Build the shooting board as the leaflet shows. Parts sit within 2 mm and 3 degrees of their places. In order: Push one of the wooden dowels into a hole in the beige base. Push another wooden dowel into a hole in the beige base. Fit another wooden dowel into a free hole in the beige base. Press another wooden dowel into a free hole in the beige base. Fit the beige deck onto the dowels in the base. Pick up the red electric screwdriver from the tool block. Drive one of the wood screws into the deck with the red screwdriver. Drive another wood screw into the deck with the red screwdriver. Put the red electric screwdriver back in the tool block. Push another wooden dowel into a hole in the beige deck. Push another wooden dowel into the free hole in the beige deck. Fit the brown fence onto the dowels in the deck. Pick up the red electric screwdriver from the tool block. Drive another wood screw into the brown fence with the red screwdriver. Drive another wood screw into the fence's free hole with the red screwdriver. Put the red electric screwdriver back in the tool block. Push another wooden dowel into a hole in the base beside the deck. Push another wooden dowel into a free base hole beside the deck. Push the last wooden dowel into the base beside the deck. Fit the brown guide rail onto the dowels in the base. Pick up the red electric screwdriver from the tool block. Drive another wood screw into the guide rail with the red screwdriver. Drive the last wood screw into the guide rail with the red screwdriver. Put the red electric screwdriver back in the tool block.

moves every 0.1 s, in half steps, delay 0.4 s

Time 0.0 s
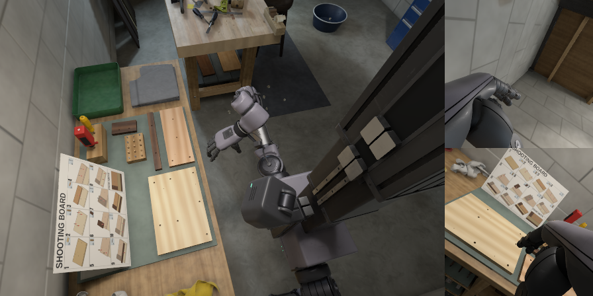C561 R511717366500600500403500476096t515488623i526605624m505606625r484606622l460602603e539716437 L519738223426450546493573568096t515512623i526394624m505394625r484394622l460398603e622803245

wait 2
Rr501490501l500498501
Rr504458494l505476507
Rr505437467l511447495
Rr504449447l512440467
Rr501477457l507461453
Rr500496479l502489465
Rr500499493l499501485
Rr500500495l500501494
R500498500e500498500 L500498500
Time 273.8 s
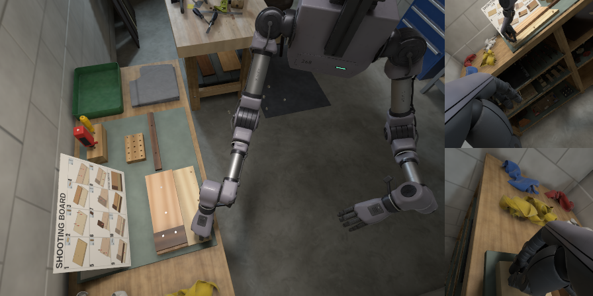C561 R493763300500600501472501404000t515541625i521553625m505555626r488543556l472540551e533698395 L636737311500600500597500524088t515505624i525402626m505402625r485401622l462406607e688705385

R500506500
R501506501
hold
hold
hold
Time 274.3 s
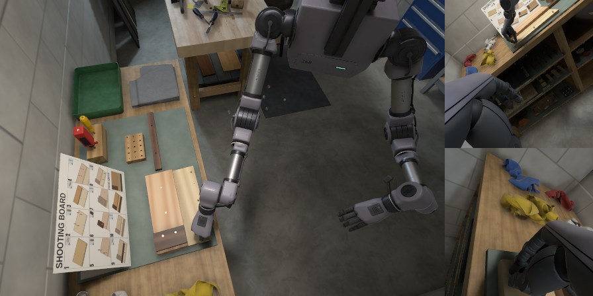C561 R493765300500600500472500404000t515540625i521553624m505554625r488543556l472540551e532698394 L636737311500600500597500524088t515505624i525402626m505402625r485401622l462406607e688705385

Rt499507497i500501500m500495497
R501502501t500503499i500501500m500498499
R501500501t500499500m500501500
R501498501
R501492501t500499500i500501500m500501500
R500486500t500499500i500501500
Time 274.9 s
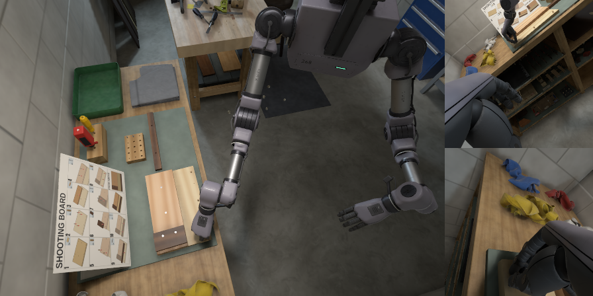C561 R493765300500600500472500404000t515540625i521553624m505554625r488543556l472540551e532698394 L636737311500600500597500524088t515505624i525402626m505402625r485401622l462406607e688705385

R497480494t500497500i500503500m500502499
R493480490t500493500i501507500m500505499r500499502l500499502
R488488481m500505500r500498506l500499504
R485498475i500504501r500498508l500499504
R489504482i500502501r500498506l500499505
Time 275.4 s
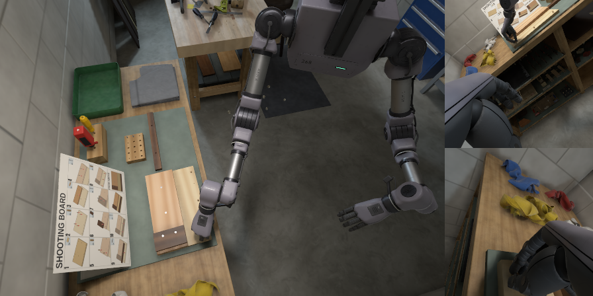C561 R494764300500600500472500404002t515538625i521554624m505557626r488543556l472540551e533698395 L636737311500600500597500524088t515505624i525402626m505402625r485401622l462406607e687705385

R497508494r500499504l500499504
R501514501l500499504
R503518503r500500502
R503522506t500501499
R505528510t500502499l500499501
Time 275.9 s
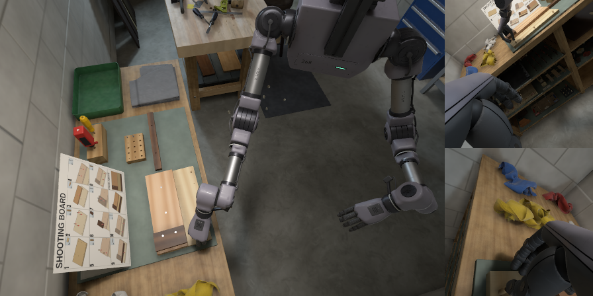C561 R491761295500600500472500404015t515532625i522561625m505562625r489540563l473539555e530693389 L636737311500600500597500524088t515505624i525402626m505402625r485401622l462406607e688705385

R506530514t500503499
R508530515
Rt500503500
hold
Rt501502501
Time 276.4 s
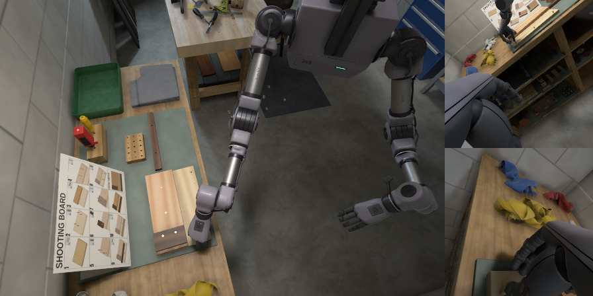C561 R491763295500600500472500404017t515530624i522561625m505562625r489540566l473538559e530691388 L636737311500600500597500524088t515505624i525402626m505402625r485401622l462406607e688704385

hold
Rt501502501
hold
hold
hold
hold
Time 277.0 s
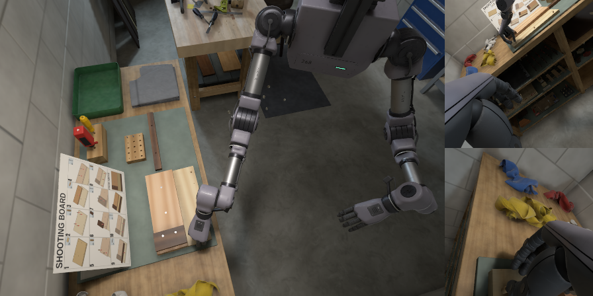C561 R491764296500600501472501404015t515532624i522561625m505562625r489540566l473537560e530692389 L636737311500600500597500524088t515505624i525402626m505402625r485401622l462406607e687705385

hold
R503512506
R501496501
R500480500497500500500
R499468499t500499500
R499462499
R500462500
